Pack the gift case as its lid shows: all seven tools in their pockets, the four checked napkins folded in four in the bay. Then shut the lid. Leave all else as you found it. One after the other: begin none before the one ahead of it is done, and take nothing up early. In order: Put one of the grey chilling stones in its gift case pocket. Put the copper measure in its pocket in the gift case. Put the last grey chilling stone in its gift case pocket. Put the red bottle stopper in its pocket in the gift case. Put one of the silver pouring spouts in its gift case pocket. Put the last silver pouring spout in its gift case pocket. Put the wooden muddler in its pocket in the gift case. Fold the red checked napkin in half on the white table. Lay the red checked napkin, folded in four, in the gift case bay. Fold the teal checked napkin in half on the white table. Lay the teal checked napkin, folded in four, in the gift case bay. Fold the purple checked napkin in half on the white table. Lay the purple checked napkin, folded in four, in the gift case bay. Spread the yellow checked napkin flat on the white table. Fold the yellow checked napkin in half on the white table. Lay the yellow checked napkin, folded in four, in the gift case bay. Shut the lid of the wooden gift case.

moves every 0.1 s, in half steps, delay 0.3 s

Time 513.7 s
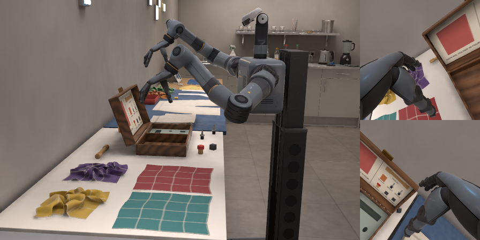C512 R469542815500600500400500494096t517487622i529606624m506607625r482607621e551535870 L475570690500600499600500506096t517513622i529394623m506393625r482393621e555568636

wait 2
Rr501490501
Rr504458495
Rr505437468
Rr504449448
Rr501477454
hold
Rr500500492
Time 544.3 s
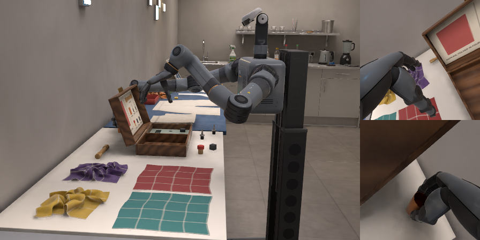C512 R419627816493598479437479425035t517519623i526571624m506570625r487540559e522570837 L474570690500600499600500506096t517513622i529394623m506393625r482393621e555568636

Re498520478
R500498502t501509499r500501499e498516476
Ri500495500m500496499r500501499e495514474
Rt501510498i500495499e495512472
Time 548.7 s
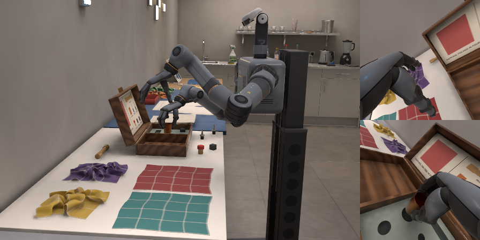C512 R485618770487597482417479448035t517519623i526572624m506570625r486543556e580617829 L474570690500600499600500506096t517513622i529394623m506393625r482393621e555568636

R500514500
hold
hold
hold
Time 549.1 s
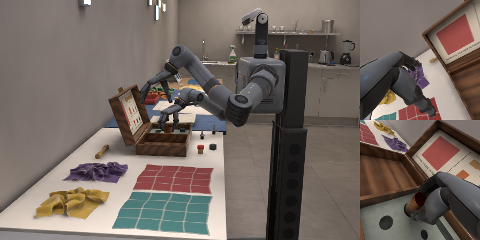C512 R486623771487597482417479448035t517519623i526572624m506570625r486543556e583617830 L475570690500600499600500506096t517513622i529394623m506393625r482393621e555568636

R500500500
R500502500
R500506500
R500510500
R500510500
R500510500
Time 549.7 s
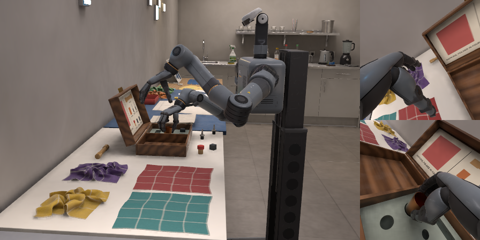C512 R486623771487597482417479448035t517519623i526572624m506570625r486543556e583617830 L475570690500600499600500506096t517513622i529394623m506393625r482393621e555568636

hold
hold
R500502500
hold
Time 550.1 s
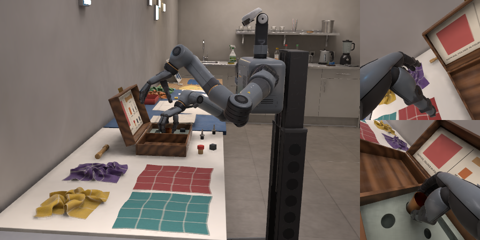C512 R486625771487597482417479448035t517520623i526572624m506570625r486543556e584617830 L475569690500600499600500506096t517513622i529394623m506393625r482393621e555568636

Rt500507499m500497499
Rt500502500i500498500m500499500
R500500500t500499500i500501500m500501500
Rt500499500i500502500m500501500
Rt500498500i500502500m500502500
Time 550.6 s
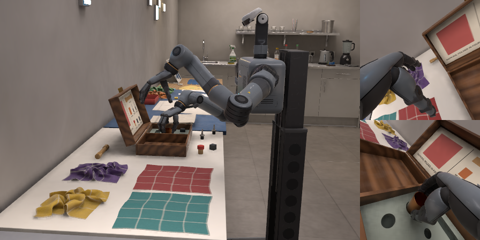C512 R486625771487597482417479448035t517519623i526572624m506570625r486543556e584617830 L475570690500600499600500506096t517513622i529394623m506393625r482393621e555568636

Rt500498500i500502500m500503500
Rt500494500i500505500m500507500r500499502
Rt500494500i501507500m500510500r500499505
Rr500497506
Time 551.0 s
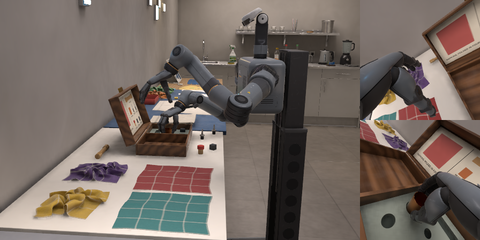C512 R485625771487597482417479448039t517518623i526574625m506572625r486543556e584617830 L474570690500600499600500506096t517513622i529394623m506393625r482393621e555568636

Rm500504500r500498506
Rr500499505
Rr500500504
hold
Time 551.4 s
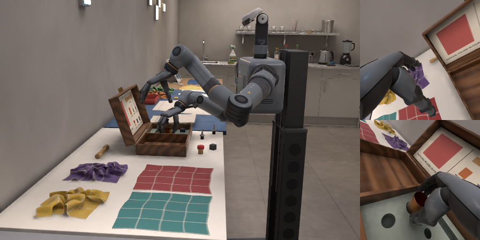C512 R485625771487597482417479448053t517512623i527581625m506582625r487540562e584617830 L475570690500600499600500506096t517513622i529394623m506393625r482393621e555568636

hold
R500482500i500501500
R500464500t500501500i500501500
R500446504504496498500i500500501
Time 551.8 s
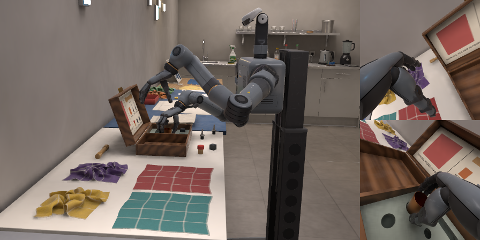C512 R486625771487597482417479448054t516511623i527581625m506582625r487540566e584617830 L475570690500600499600500506096t517513622i529394623m506393625r482393621e555568636

R503436508508490495500i500499500
R503434512512484495500t500505500i500497500m500497499
R503440514513480493500t500503501i500498500m500497500
R503444514513480493500t500503500i500499500m500498500
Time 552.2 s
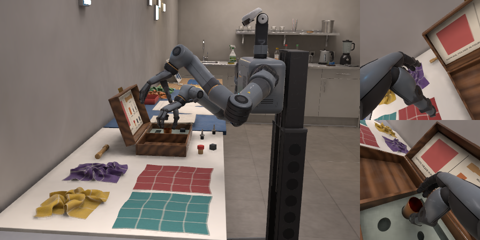C512 R486614771489598484418482445054t517512623i527582625m506582625r487540566e577616831 L475569690500600499600500506096t517513622i529394623m506393625r482393621e555568636

R505446514513480493500t501506500i500497500m500497500r500501498
R505450514513482493500t500501500i500499500m500499500r500501500
R503454512513484493500t500504500i500497500m500497500r500500499
R503464510510486495500t500498500i500499500m500499500r500500501e455482496
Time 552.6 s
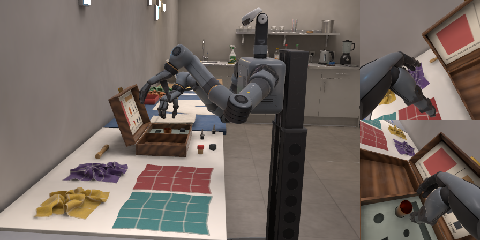C512 R486603774494599492425490434048t517515624i527580625m506579625r487540566e566612834 L474570690500600499600500506096t517513622i529394623m506393625r482393621e555568636

R501474506506490497500
R500488502504496498500r500500501
R500496502
hold
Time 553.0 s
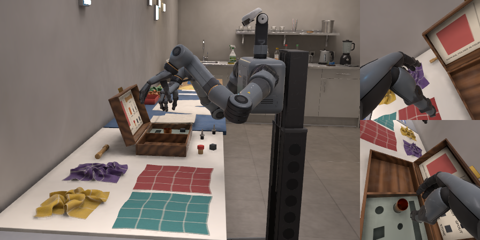C512 R487595777499600499433499426043t517518624i526577625m506577625r487541566e555607835 L474570690500600499600500506096t517513622i529394623m506393625r482393621e555568636

hold
B499500500
B491500500
B478500500
B463500500
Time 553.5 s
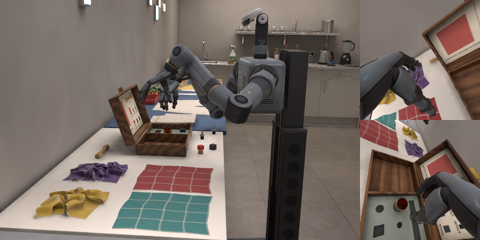C512 R487593777500600501434500425044t517516624i526577625m506577625r487540566e553606835 L475570690500600499600500506096t517513622i529394623m506393625r482393621e555568636

B451500499
B445500499
B445500499
B450500500
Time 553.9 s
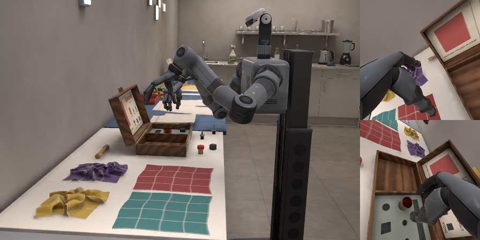C512 R498594778500600501434501425044t517516624i526577625m506577625r487540566e567606836 L485570691501600499600500506096t517513622i529394623m506393625r482393621e569568637

B461500500
B475500500
hold
hold
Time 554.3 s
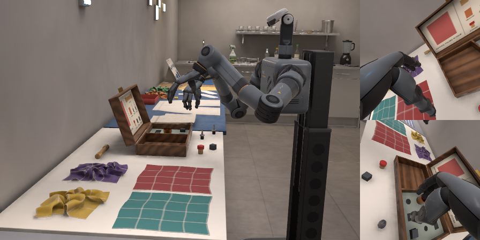C512 R519593779499600500434500425044t517516624i526577625m506577625r487540566e584606837 L507569692500600499600500506096t517513622i529394623m506393625r482393621e586568638

hold
hold
hold
hold
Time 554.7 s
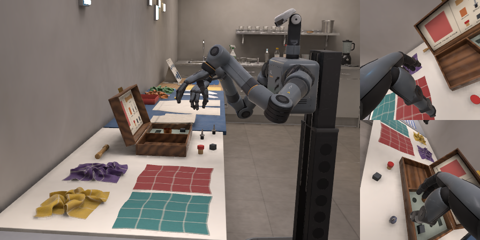C512 R526593780499600500434500425045t517516624i526577625m506577625r487540566e591606837 L513569693500600499600500506096t517513622i529394623m506393625r482393621e593568638

hold
Lr501513502
Lr504545493
Lr505560469
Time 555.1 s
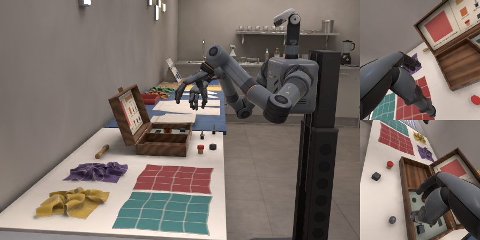C512 R525593780500600500434500425045t517516624i526577625m506577625r487540566e591606837 L513569693500600499600500506096t517513622i529394623m506393625r482393621e592568638

Lr503548451
Lr501522455
hold
hold
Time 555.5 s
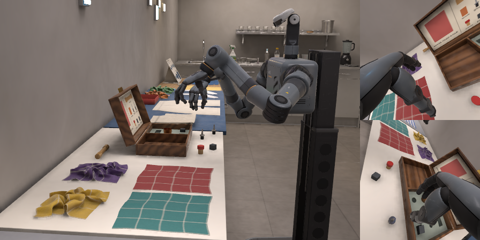C512 R525594780500600500434500425045t517516624i526577625m506577625r487540566e591606837 L512570693500600499600500506096t517513622i529394623m506393625r486438613e592568638

R507504509500496500500 L509514511500506500500t500499500i500501500m500501500r500500497
R514506523500492500500t500501500i500499500 L518528524500514500500t500496501i500502500m500502500
R523508534500486500500m500499500 L528542539500522500500t500483504i499509503m500510501r500500497
R528510541500484500500t500502500i500498500m500498500 L533552549500526500500t500494502i499507501m500504500r500500499
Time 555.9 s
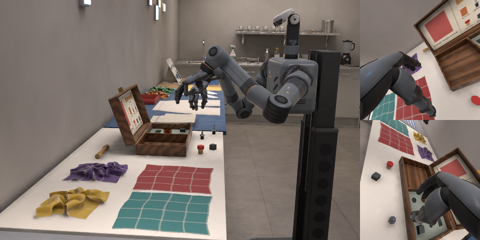C512 R525594780500600500434500425045t517516624i526577625m506577625r487540566e591606837 L512570693500600499600500506096t517513622i529394623m506393625r487460568e592568638

R531514545500482500500t500504500i500498500 L537560553502528500500t500497501i499507501m500504500
R530514543500482500500t500502500e541498532 L537560553502528500500t500499499i500505499m500506499r500500501
R528512543500482500500t500503500i500498500m500498500e541488546 L537558551500528500500t500494500i500503499m500505500
R529512545500482500500t500499500i500499500m500499500e543482548 L537558551500528500500t500494501i500498499m500504500r500500499
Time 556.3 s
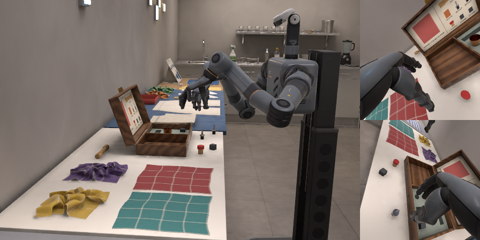C512 R529595786499600500441500419043t517517624i526576625m506576625r487540566e597608841 L517578700500600499600500492086t517502625i528400626m506400625r487460566e596573638

R531514545502484498500t500504499i500497499m500498499e544486536 L535558553502528500500t500502499i500495499m500502500r500500501
R530516543500484498500t499500500i500499500m500499500e543488530 L535558551502528500500t500499499i500501499m500507500
R530520539500482500500t500504500i500498500m500498500e544494522 L537558549502526500500t500494499i499508499m500511500r500500501
R530524537500482500500t500501500 L537560549502524500500t500491499i499509499m500512500
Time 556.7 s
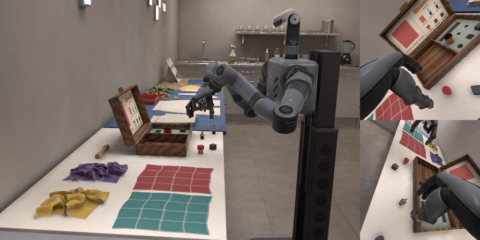C512 R536598796499600500453499412038t517520624i526574625m506574625r487540566e606606849 L525591711499600499596500471077t517499625i528407626m506405625r487460566e601579639

R528530536502484500500t500503500 L537558551500522500500t500490500i499510500m500505500
R527534532502486498500t500506499i500496499m500497499r500500498e546492514 L537558549500520500500t500491500i500505500m500505500
R524536524500488498500t500501500i500499500m500499500r500499500e544492514 L533554545502518500500t500496500i500505500m500504500
R520534518500492500500t500503500i500497500m500498500r500500499 L530550539502516500500t500497500i500505500m500505500
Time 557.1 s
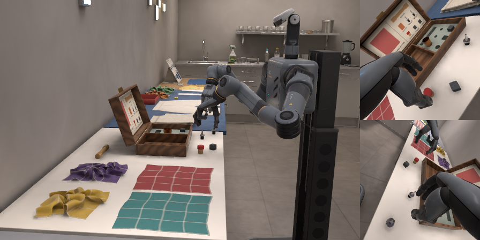C512 R543603805499600500466499406033t517522623i526572625m506572624r487540566e618605854 L533606724499600500587500451061t517493624i527413625m506417625r487460567e605585641

R515528513500494500500t500499500i500501500m500501500r500500501 L523538530500512500500t500498500
R511518507502494500500t500498500m500500501 L516526521500508500500t500493499i500503500m500504499r500500499
R506510503i500501500 L509514511t500499500m500501500r500500499
R502504502 Lt500494499i500504499m500503499
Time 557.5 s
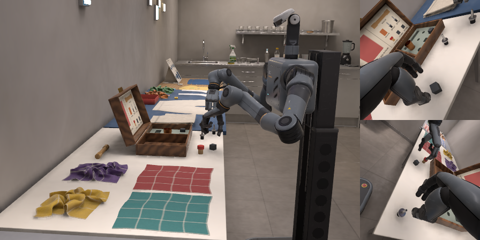C512 R548610810499600500473499404028t517526623i526569624m506570624r487540566e627604856 L540617733499600500580500440049t517486624i527420625m506421625r487460567e606590644

Rm500499500 L500500500t500502500i500501500m500498500r500500501
Lr500500501
L498502500m500499501
L496512496500502498500t500501500
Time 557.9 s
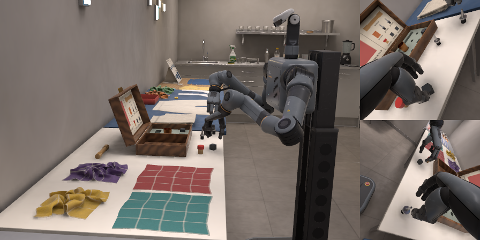C512 R549612811500600500475500403030t517523623i526570624m506571625r487540566e628604856 L542619735499600500579500438041t517482623i526423624m506424624r487460566e607591644

L493526493m500499500
L491532491i500501500m500501500
L493532493
L498532496m500501500
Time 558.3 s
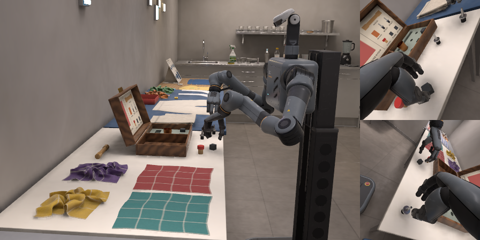C512 R549612811500600500475500403030t517523623i526570624m506570625r487540566e628604856 L541621735500600500578500438045t517484623i526422625m506423625r487460567e607591644

L500532500
L500520500
L500508500
hold
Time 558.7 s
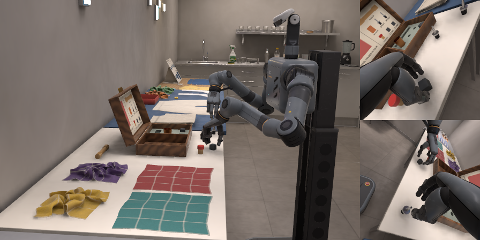C512 R549612811500600500475500403030t517523623i526570624m506570625r487540566e628604856 L540629734500600500578500437044t517484623i526423625m506423625r487460567e610593644

hold
Lt500498500i500503500m500503500
Lt500495500i500505500m500505500
Li500505500m500505500
Li500505500m500505500
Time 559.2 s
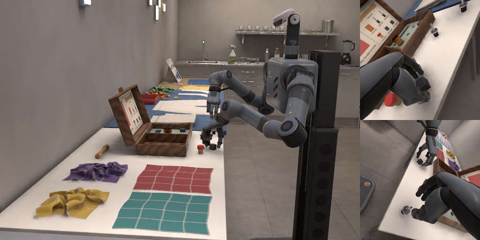C512 R549612811500600500475500403030t517523623i526570624m506570625r487540566e628604856 L540630734500600500578500437043t517484623i526424625m506424625r487460567e610593644

Lt500497500i500505500m500505500
Lt500497500i500505500m500505500
Lt500497500i500505500m500505500
Lt500497500i500505500m500505500
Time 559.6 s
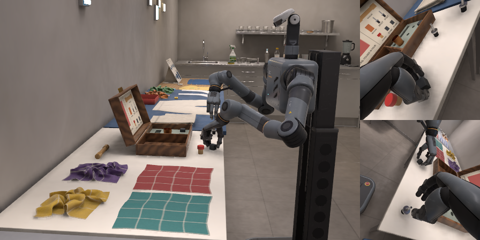C512 R549612811500600500475500403030t517523623i526570624m506570625r487540566e628604856 L540630734500600500578500437032t517479623i526430625m506430625r487460567e610593644

Lt499496500i499505500m500505500
Li499506500m500505500
Lt500498499i500502499m500501499
Lt501493498i500503498m500503498r500500498
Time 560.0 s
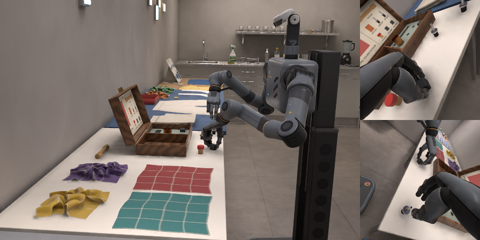C512 R549612811500600500475500403030t517523623i526570624m506570625r487540566e628604856 L540630734500600500578500437024t517476623i525435625m506435625r487460567e610593644

Lt502487497i500504498m500504497r500500497
Lt502487498i500505499m500505498
Li500506498r500500497
Li499507498m500506498r500500497
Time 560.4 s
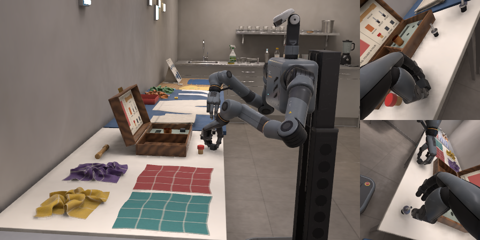C512 R549612811500600500475500403030t517523623i526570624m506570625r487540566e628604856 L540630734500600500578500437022t517475623i525437624m506437624r487460565e610593644

Lt501488497r500500497
Lr500500497
hold
L500496500500502500500r500499497
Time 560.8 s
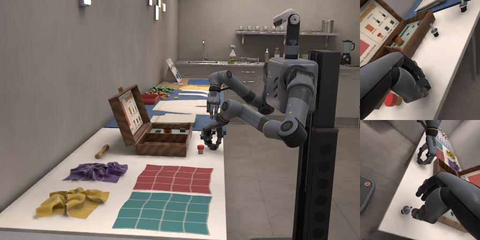C512 R549612811500600500475500403030t517523623i526570624m506570625r487540566e628604856 L540630734500600500578500437021t517475623i525437624m506437624r487460562e610593644

L498478500500504500500
L496456502500506500500
L493432507500510500500r500499498
L489422513500514500500
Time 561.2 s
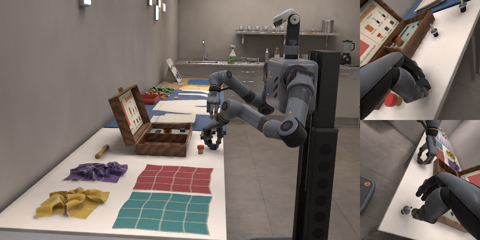C512 R549612811500600500475500403030t517523623i526570624m506570625r487540566e628604856 L540629734500600500577500436021t517475623i525437624m506437624r487459558e609592644

L479436530500522500500
L468460547500528500500
L461478558500532500500
L460488560500532500500
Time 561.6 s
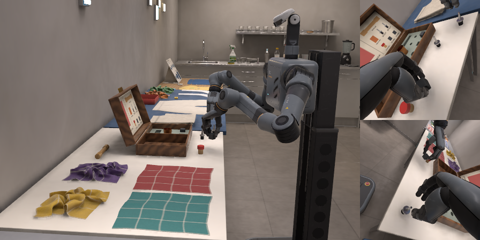C512 R549612811500600500475500403030t517523623i526570624m506570625r487540566e627604856 L537614737500600500570500428021t517475623i525437624m506437624r487458556e600587645

L460492560502532500500
L460492560502532500500
L460490560502530500500
L460492560502530502500
